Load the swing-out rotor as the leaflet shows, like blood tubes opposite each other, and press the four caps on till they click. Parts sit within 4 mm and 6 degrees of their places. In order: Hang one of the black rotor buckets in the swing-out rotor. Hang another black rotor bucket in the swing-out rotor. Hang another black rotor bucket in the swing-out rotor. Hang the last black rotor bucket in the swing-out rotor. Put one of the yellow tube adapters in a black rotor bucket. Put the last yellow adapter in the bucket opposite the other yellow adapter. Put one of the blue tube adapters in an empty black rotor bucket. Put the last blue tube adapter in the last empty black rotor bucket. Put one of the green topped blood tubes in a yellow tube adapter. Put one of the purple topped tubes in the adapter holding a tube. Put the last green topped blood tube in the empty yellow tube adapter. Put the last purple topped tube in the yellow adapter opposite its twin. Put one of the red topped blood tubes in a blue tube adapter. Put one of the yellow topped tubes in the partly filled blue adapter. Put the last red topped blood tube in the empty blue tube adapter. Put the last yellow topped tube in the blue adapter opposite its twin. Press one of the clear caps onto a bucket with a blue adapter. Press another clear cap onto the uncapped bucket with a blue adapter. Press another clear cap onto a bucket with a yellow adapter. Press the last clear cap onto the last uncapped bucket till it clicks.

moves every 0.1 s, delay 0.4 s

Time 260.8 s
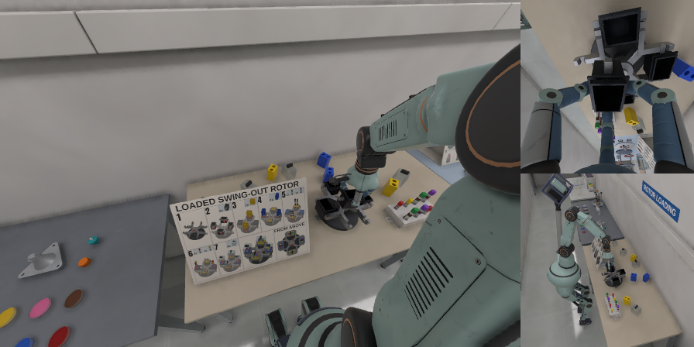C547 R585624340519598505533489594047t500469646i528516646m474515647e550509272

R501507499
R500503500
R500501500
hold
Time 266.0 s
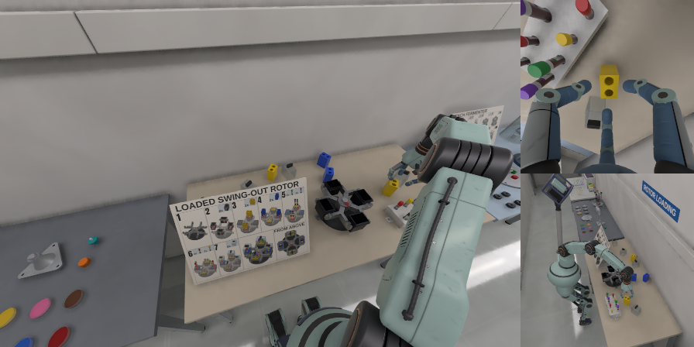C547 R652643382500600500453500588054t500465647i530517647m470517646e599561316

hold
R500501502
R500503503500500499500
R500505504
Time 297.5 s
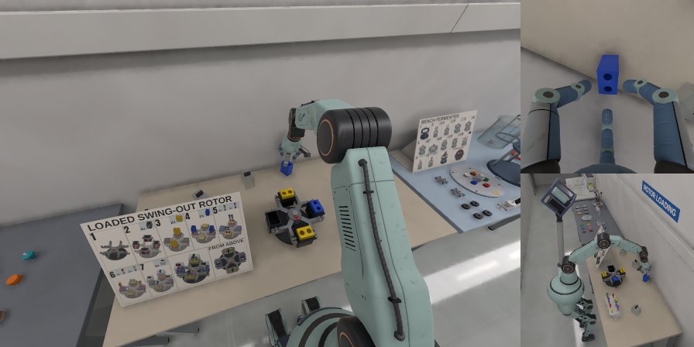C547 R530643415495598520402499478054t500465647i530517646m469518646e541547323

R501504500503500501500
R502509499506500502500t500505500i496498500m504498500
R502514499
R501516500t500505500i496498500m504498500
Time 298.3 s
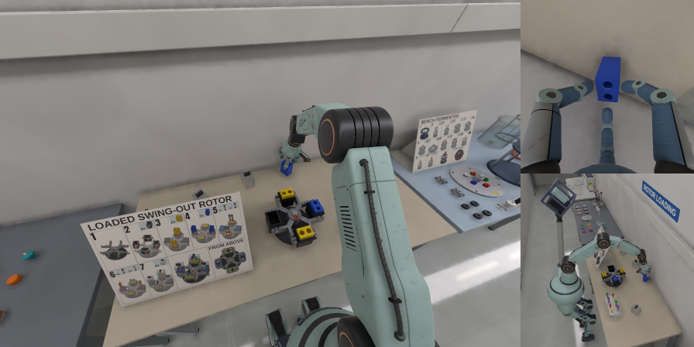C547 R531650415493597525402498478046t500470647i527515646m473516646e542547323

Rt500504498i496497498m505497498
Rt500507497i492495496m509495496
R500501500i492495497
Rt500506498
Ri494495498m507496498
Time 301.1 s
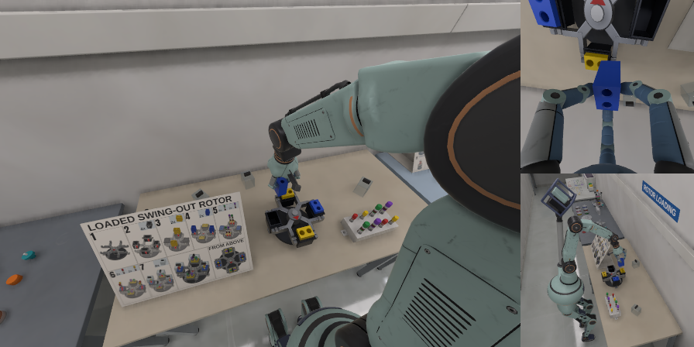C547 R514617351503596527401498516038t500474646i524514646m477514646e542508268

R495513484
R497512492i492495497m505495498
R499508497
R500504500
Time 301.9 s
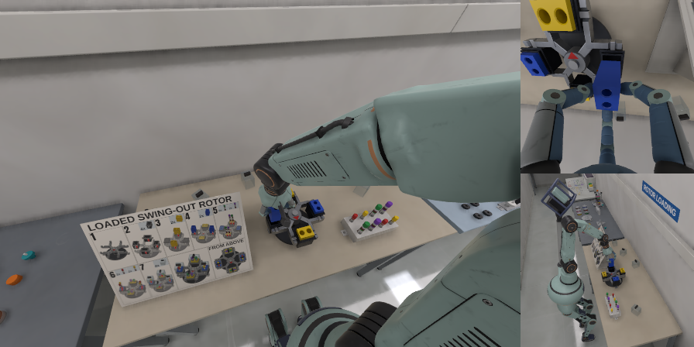C547 R510623333505597525403499524038t500474646i524514646m476514646e544507262

R500506499
R500507500499500501500
R500508500
R501510499
R500512499
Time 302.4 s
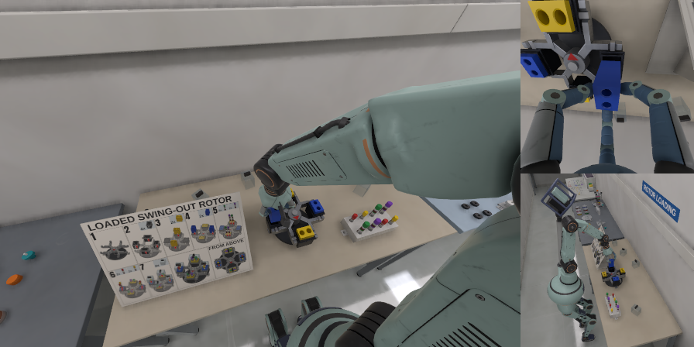C547 R510625333505597524403499525038t500474646i524514646m476514646e543507263

R500514500
R500516501
R500517500
R500518500
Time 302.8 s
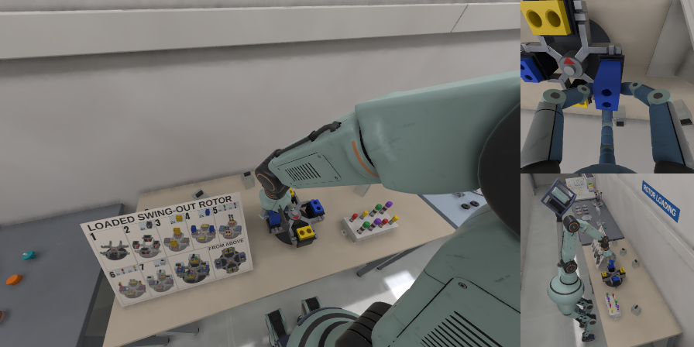C547 R510629333504597523403498524038t500474646i524514646m476514646e542508266

R500514500
R500509500
R500504499
Ri494494498m506497498
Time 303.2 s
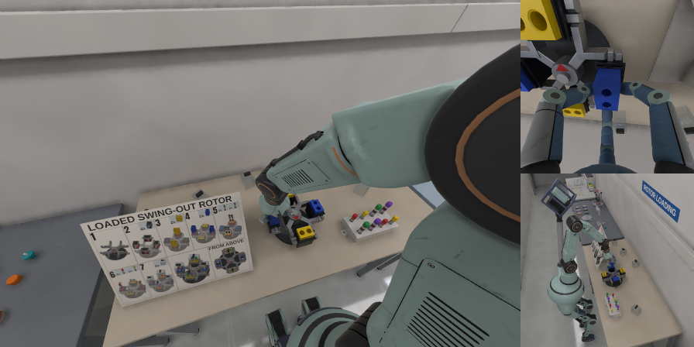C547 R510637333504597523403498524038t500474646i524514646m476514646e539510272

hold
hold
Rt500503499i497497499m503498499
Rt500499500i499500500m500499500
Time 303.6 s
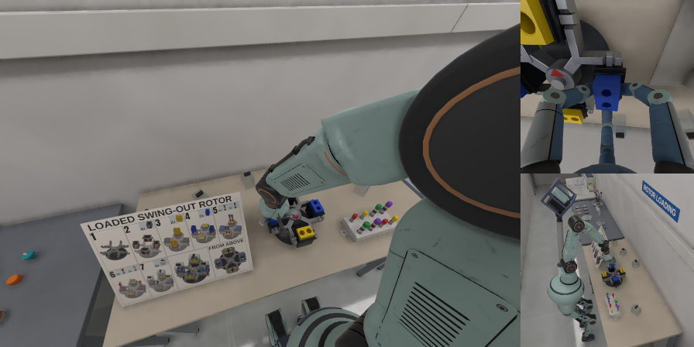C547 R510639333504597524403498524038t500474646i523514645m476514646e538510273

Rt500498500i502501500m498501500
Rt500496500i504502500m496502500
Rt500496500i505503501m496503500
Ri505503501m498502500
Ri505502501m499501500
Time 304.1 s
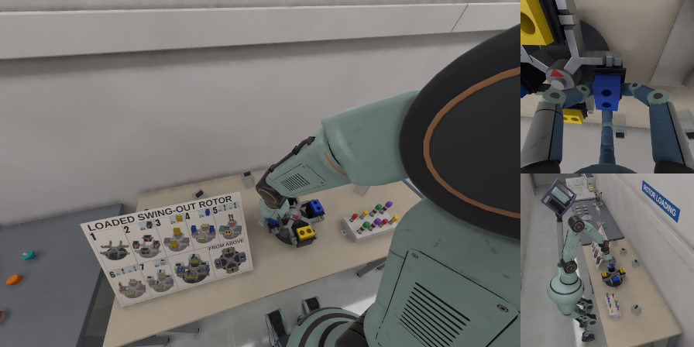C547 R510639333504597524403498524039t500472646i523514645m475514646e538510273

Ri505502501
Ri505501501
hold
hold
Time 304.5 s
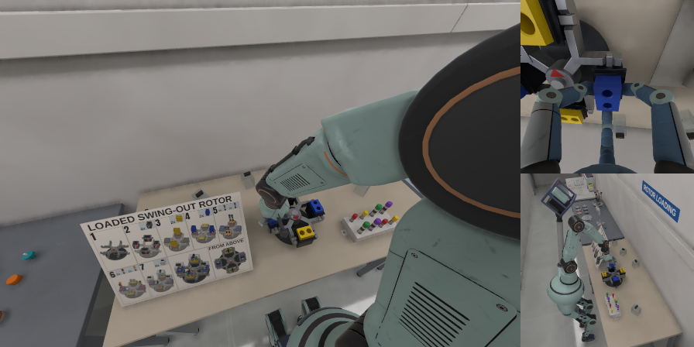C547 R510639333504597523403498524047t500468646i525516645m472516646e538510273

R501488501t500510500i493495501m509495500
R505475500499502500500
R522474498498505501500t500505500i491494500
R541481496497507502500t500503500i496497500
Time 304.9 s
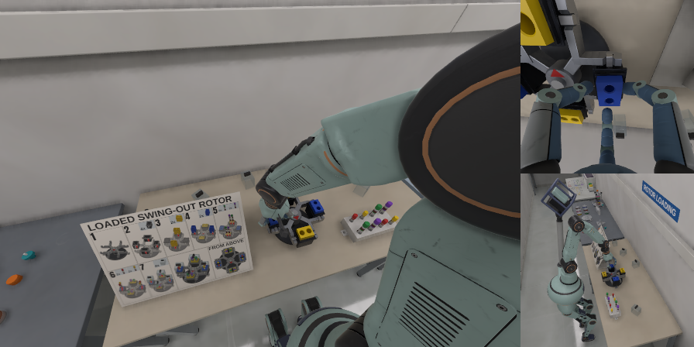C547 R510639333504597523403498524050t500468646i529517646m472516646e537510273

R551490495496508502500i499499500
R554497495496508502500t500506498i496498498m505497498
R555500495496508501500t500502499i497499499m502499499
R556501495496509501500t500504499i493496498m506497498
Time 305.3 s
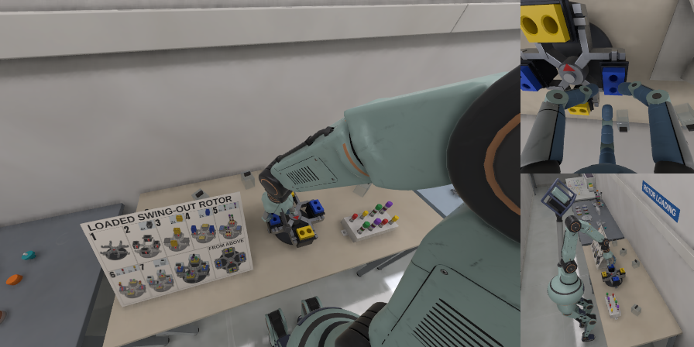C547 R517630333504598521404498529032t500476647i521512646m480512646e544507264

R555502495496509501500t500499500i500500501m500500501
R556502496496508501500t500503499i497498499m504498499
R555502496495508500500t500497501i503502502m497502502
R555502495495508500500
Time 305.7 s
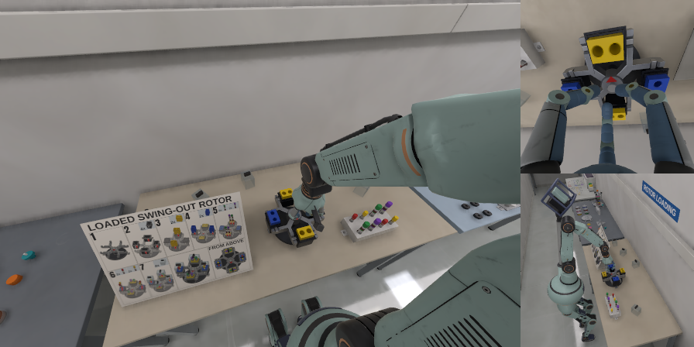C547 R540629331503599515409496540025t500480645i518510645m483510645e546506259

R554502495495508500500
R553502495495508500500
R549504495496508500500m499500500
R541506496496506499500
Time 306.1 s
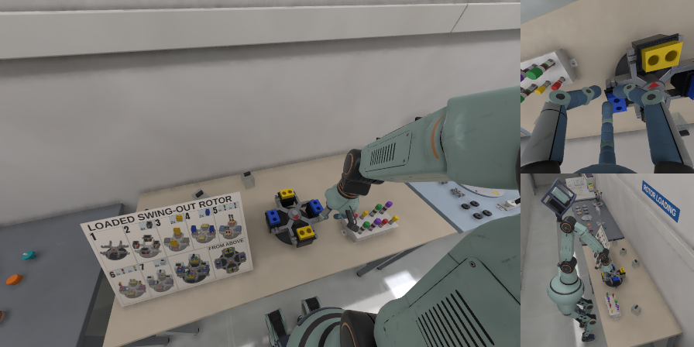C547 R564630329501600508415497552023t500480646i517510646m484510646e547507264

R531508497497504499500
R522510498
R512510499499501499500
R504508500
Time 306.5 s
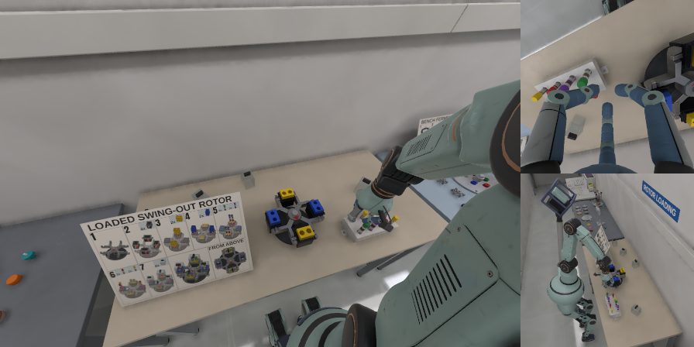C547 R586631327500600502421498561027t500478646i519511647m482511647e553509272

hold
R500502500
hold
hold
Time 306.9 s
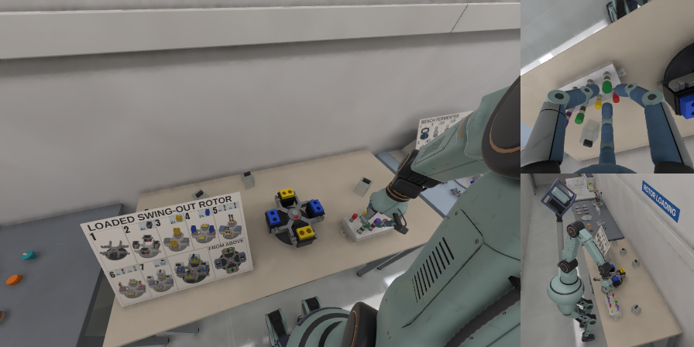C547 R594635326500600500423500564027t500478646i519511647m481511647e557511277

hold
R499503501
R499509502501500500500t500504500i495497500m504498500
R500519502
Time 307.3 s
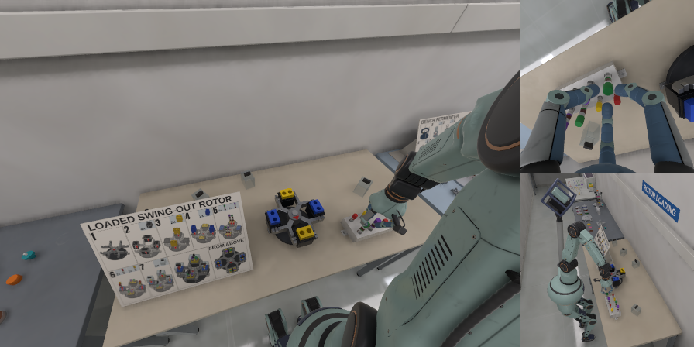C547 R594635326501600500423501564027t500478646i519511647m481511647e557511277

R500526501t500504500i495497500m504497500
R500520500t500504500i495497499m505497500
R500511499t500504500i495497500
R500504499t500502500i497498500m501500500
Rt500502499i496498498m504498498
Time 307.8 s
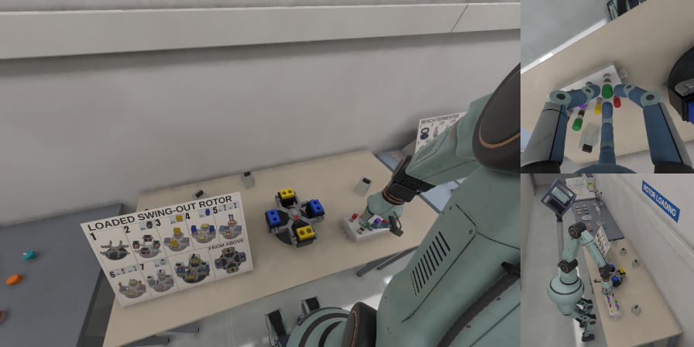C547 R594641327500600500423500564020t500481646i515509647m484509647e560513282

Rt500505497i493496495m508495495
Ri493496495
Rt500506498i492496496m509495496
hold
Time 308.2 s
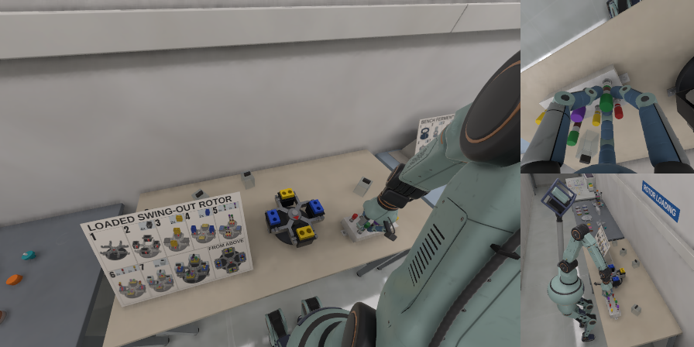C547 R594646327500600500423500564014t500484647i512507647m487508647e561514284

Ri493496497
Rt500504498i494496497m507497497
R500498500i495497497m506497497
R500488500
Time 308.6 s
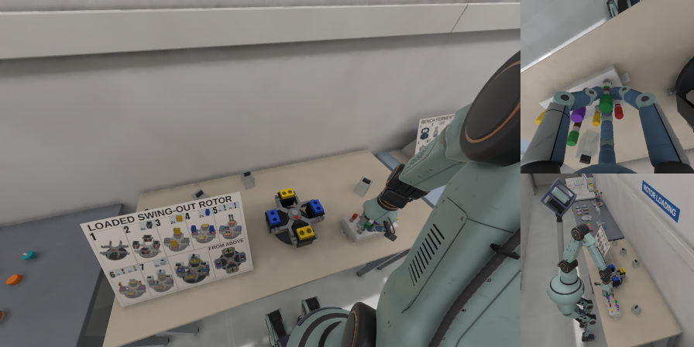C547 R594646327500600501423500564011t500485646i511506646m488506646e561514284

R499476500m505497497
R495464501
R490457503
R480458506499501500500m506496497
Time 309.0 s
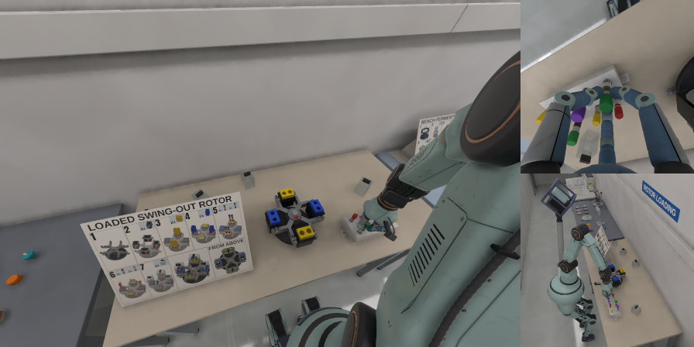C547 R594645327500600501423500564012t500485646i511506646m488507646e560513282

R470463509499502500500t500505498i494496497m507496496
R464467510i493495497m508495496
R460470507500502501500
R456476501
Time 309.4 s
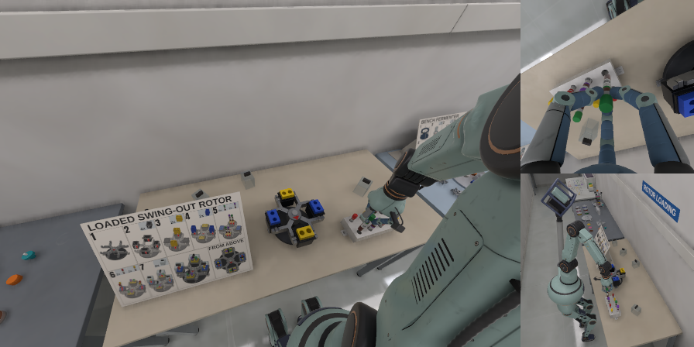C547 R590628328501600501423500564012t500485646i511506646m488507646e552509271

R453481495500501501500i493496496m508496496
R451488489500502501500
R451494485
R453498484500501502500
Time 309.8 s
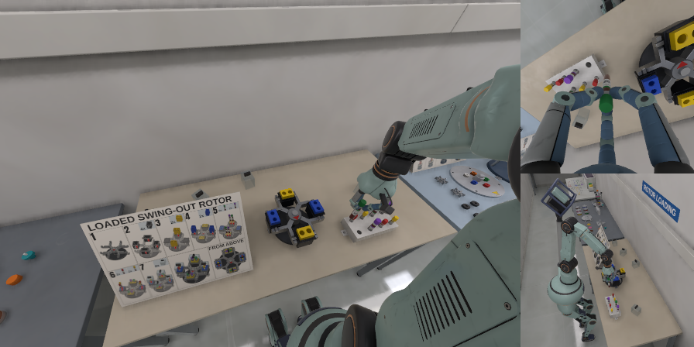C547 R574614331502600501425501566011t500485646i511506646m488506646e546506259

R455500483500501502500
R460502484499502501500
R465505485
R474507489
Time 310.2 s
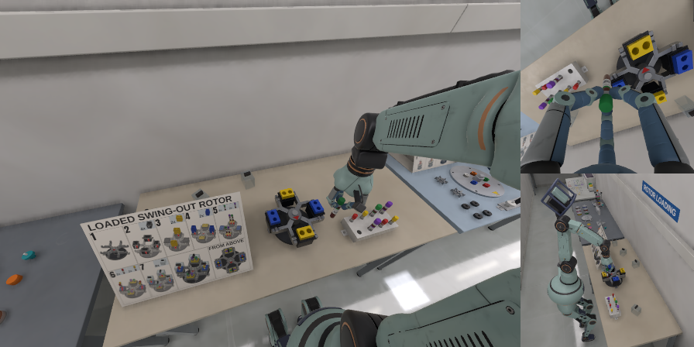C547 R553609325502600501426501568011t500485646i511506646m488506646e545505247

R482509493
R490508496
R496507498500500501500
R499504500
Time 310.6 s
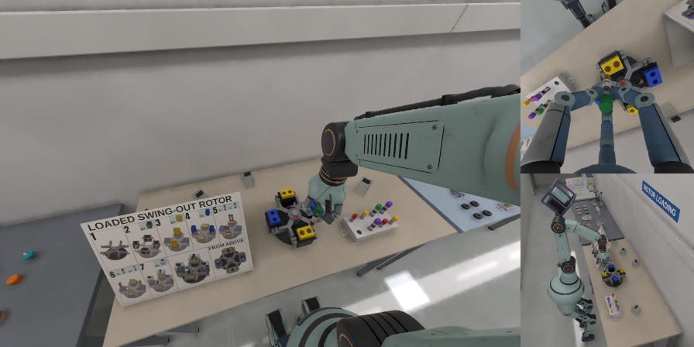C547 R537611318502600500428501569011t500485646i511506646m488506646e549505243

R500502500
R500501500
hold
hold
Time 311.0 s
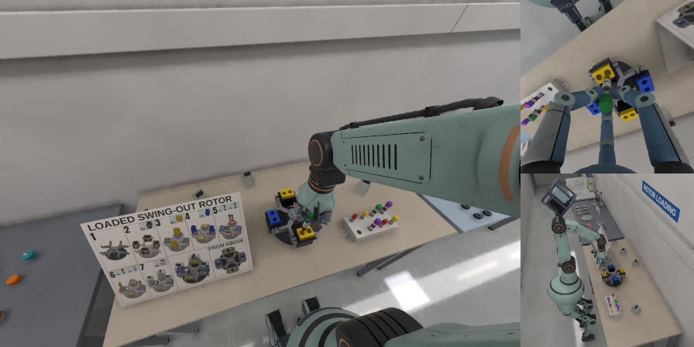C547 R533614317501600500428500569011t500485646i511506646m488506646e549505244

R499505500499500500500
R499509500497500500500
R499510501
R500510501
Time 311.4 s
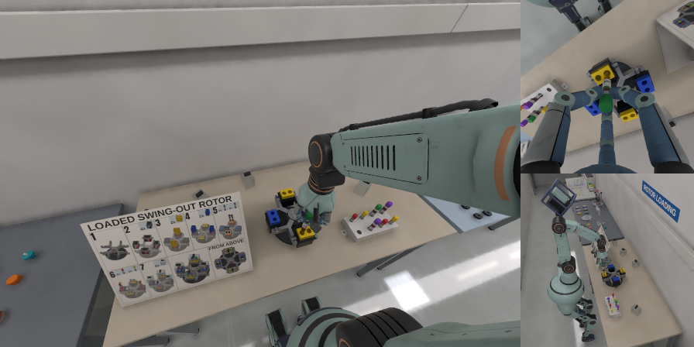C547 R533614317501600500428500569011t500485646i511506646m488506646e549505245

R500512500
R500515500
R500521500t500506497
R500526500
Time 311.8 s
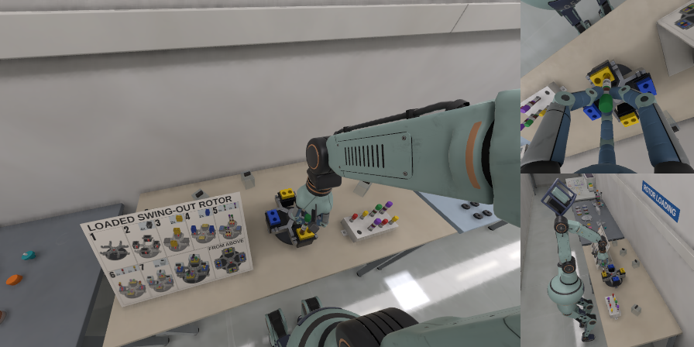C547 R533618317501600498428502569011t500485646i511506646m488506646e548505249

R500527500
R500524500
R500518499
R500510500
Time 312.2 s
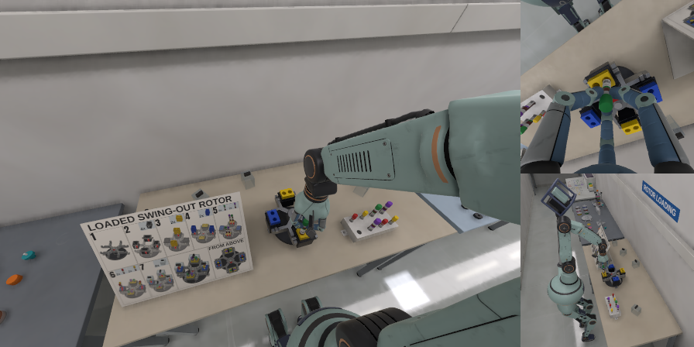C547 R533627317501600497428502569011t500485646i511506646m488506646e547506256

R500504500t500505498i495496497m506496497
Rt500504499i496497498m505497498
hold
Rt500504498
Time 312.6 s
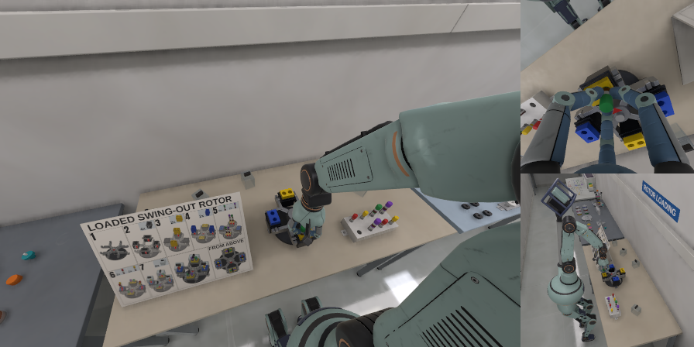C547 R533635317501600497428502569011t500485646i511506646m488506646e545507263

Rt500503498i497498498m504498498
Rt500501499i499499499m501499499
Rt500499500i501500500m499500500
Rt500497500i503502500m497502500
Rt500495500i504503500m496503500
Rt500494500i506504500m495503500
Rt500497500
hold
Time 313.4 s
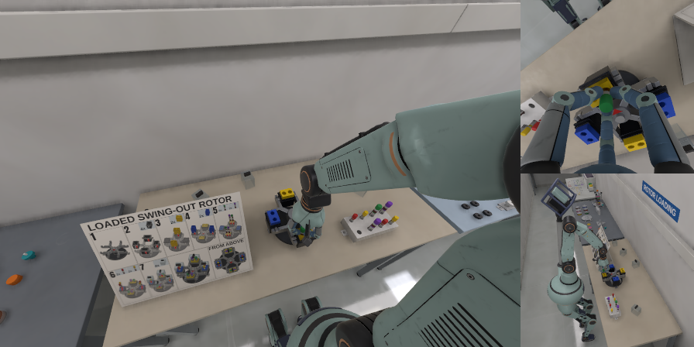C547 R533635317501600498428502569015t500484646i512507646m486507646e545507263

hold
hold
R500488500
R503477500t500499500i501500500m500501500
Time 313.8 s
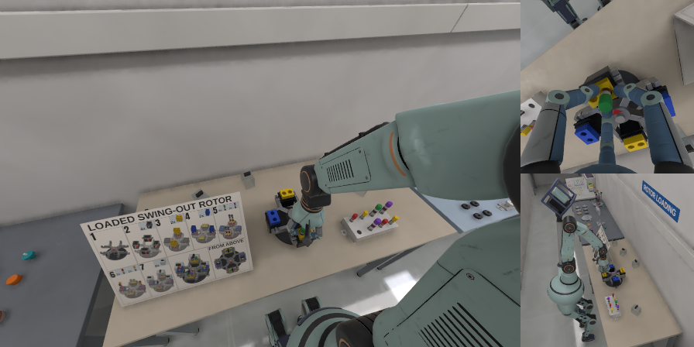C547 R533636317501600498428502569026t500479646i518510646m482510646e545507263

R515473502
R529477504500499499500
R540487507
R547497508500499500500
R550503508500498500500
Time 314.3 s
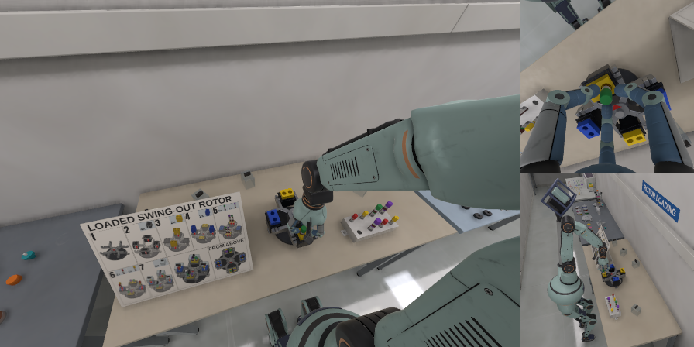C547 R534629317501600498428502569027t500479646i518511647m482510647e547506256

R551505508501498499500
R551506508
R551507508500499499500
R550507508500498499500
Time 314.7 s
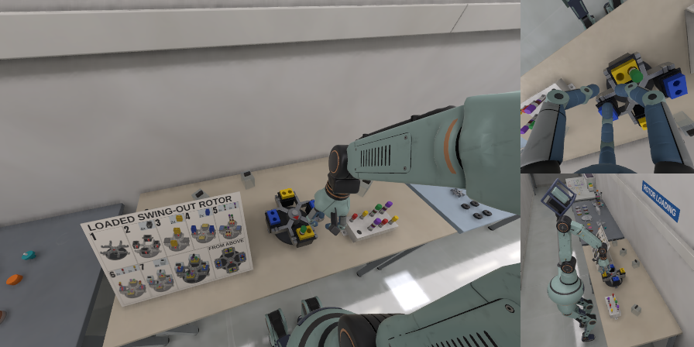C547 R553624320500600498427501568027t500478646i519511647m482511647e545506256

R550507508501498498500
R549506508
R547507507501499499500
R542508507
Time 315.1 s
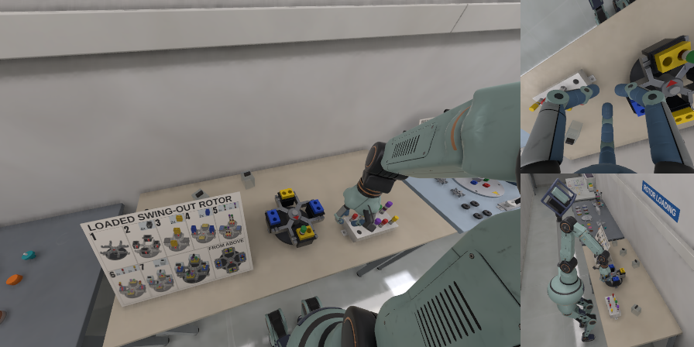C547 R574627324499600499425500566027t500478646i519511647m482511647e549507266

R535509506500499499500
R525510504
R516511502
R508510501
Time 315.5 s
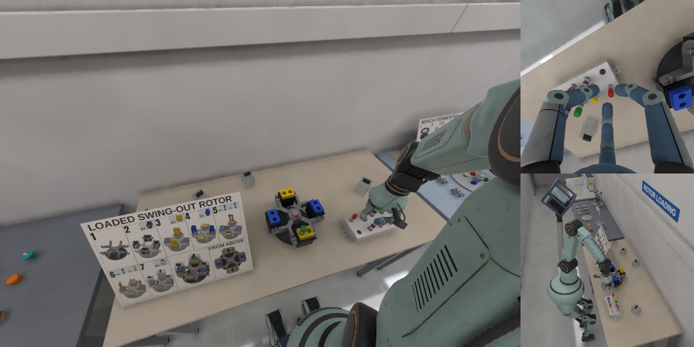C547 R595629327500600500424500565027t500478646i519511647m482511647e557510275

R503507501
R501504500
hold
hold
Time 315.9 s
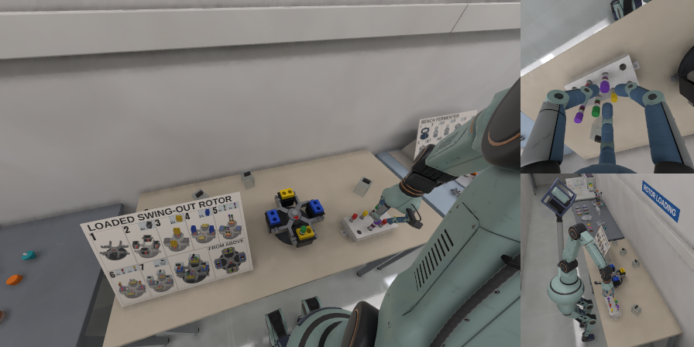C547 R605634329500600500423500564027t500478646i519511647m482511647e562513281

hold
R499504502
R499510503t500504500i496498500m504497500
R500520502
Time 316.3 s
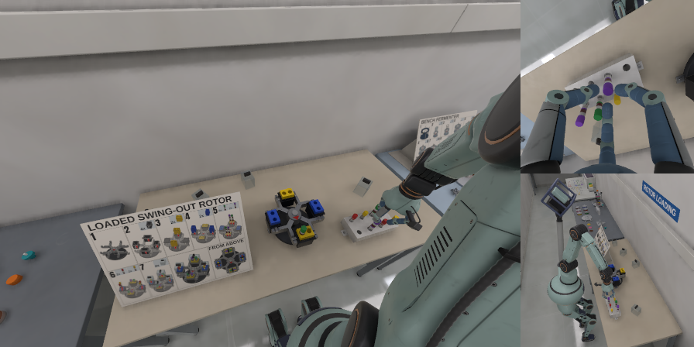C547 R605635329500600500423500564027t500478646i519511647m482511647e563513281

R501527501i496498500m504497500
R500522500t500504501i495498500m505497500
R500511500t500504501i496498500
R500504500t500504500i496497500m505498500
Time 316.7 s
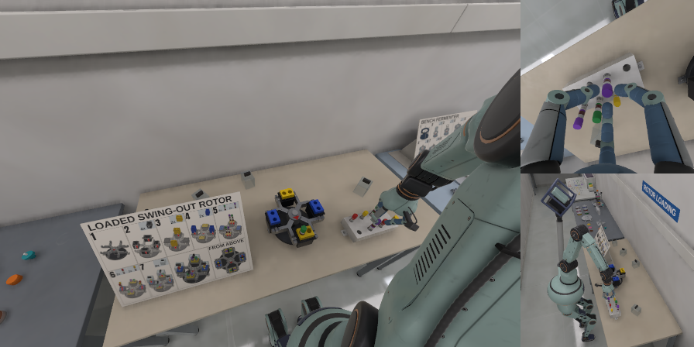C547 R605640330500600500423500564022t500481646i517509647m484509647e565515284

Rt500506500i495497500m505497500
Rt500503498i497498498m503498498
Rt500506497i493496495m507496495
Rt500507496i491495494m509495494
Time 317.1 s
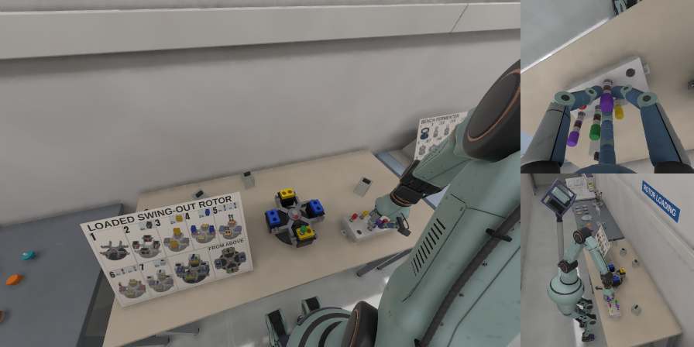C547 R605646330501600500423500564013t500485647i513507647m488507647e567517288

Rm508495495
Rt500506497i492495496
hold
R500498500
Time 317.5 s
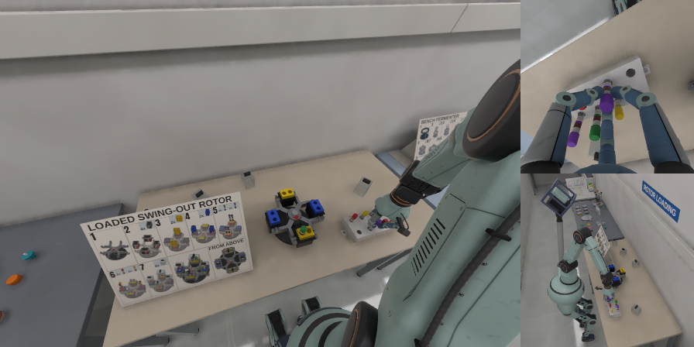C547 R605646330501600500423500564011t500486647i512507646m489506646e567517288

R500488500
R499477500500499500500
R495467499500497500500
R489463498500494500500
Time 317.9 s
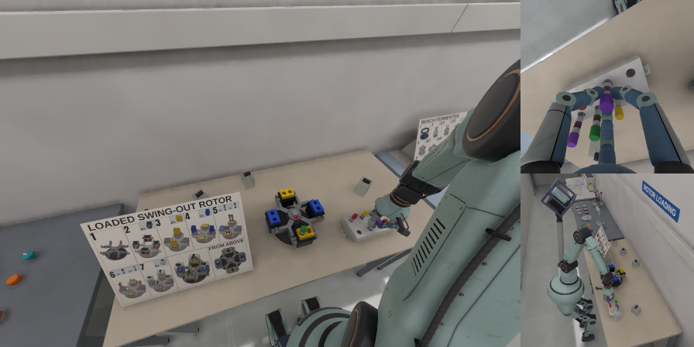C547 R605646330500600500423500564011t500486646i511507646m489506646e567517288

R477469496500489500500
R466480494500484500500
R462485494500483501500
R461486494499483501500
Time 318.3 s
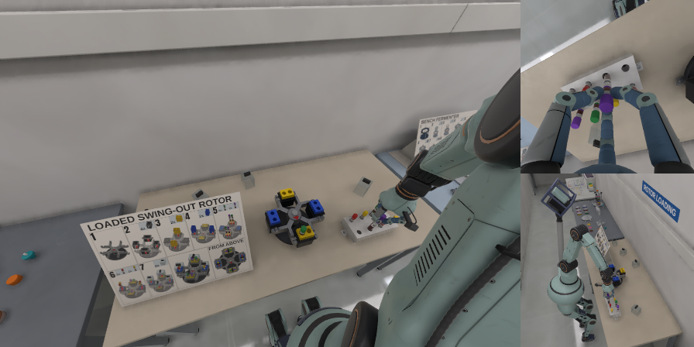C547 R603633330501600500420500560011t500486646i511507646m489506646e560512279

R461487494499483501500
R460487494500482501500
R460487494500482501500
R461488493499483501500
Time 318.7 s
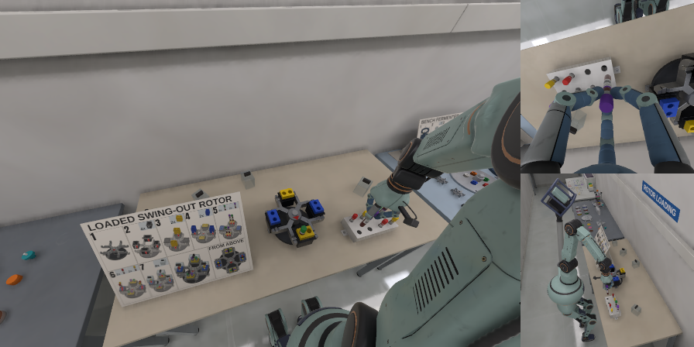C547 R587625327501600500408501539011t500486646i511507646m489506646e551508269

R461488494500483501500
R460487494500482501500
R459487494500483501500
R461489494500483501500
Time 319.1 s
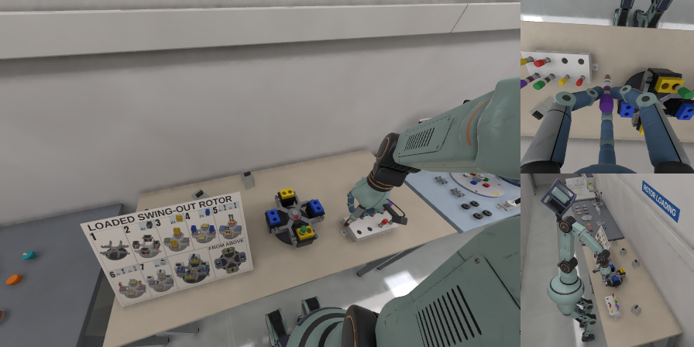C547 R570619324501600500401501513011t500486646i511507646m489506646e545506257

R464491495499484501500
R467493495499486501500
R474498496500491501500
R480502498500496502500
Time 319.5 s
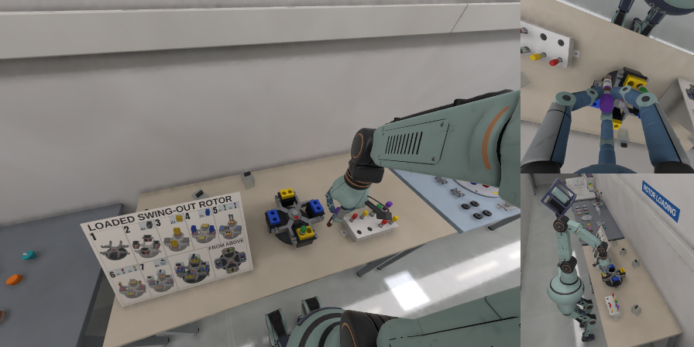C547 R552614321501600501401501487011t500486646i511507646m489506646e545505247

R489504499i493494496m508497496
R496505500
R499504500
R500502500
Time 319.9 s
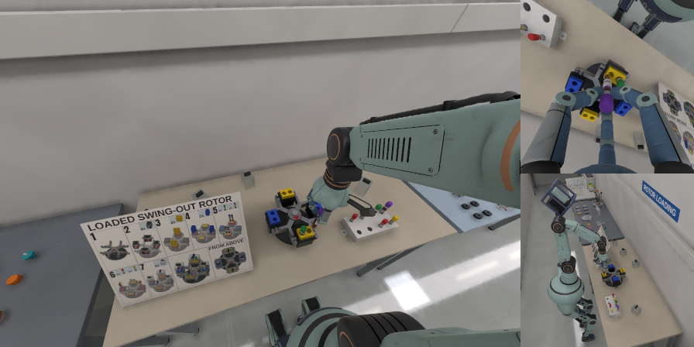C547 R541612319500600500404500472011t500486646i511507646m489506646e547505244

hold
hold
hold
hold
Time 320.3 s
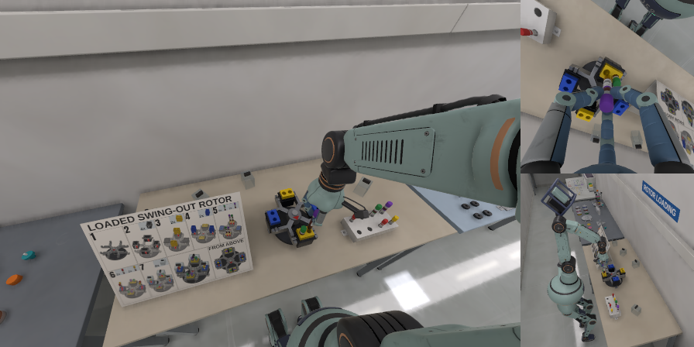C547 R540614319499600500404499472011t500486646i512507646m489506646e547505245

R500505500500500498500
R500510501499499496500
R499510501499500497500
R500509500
R500512499
R500515500
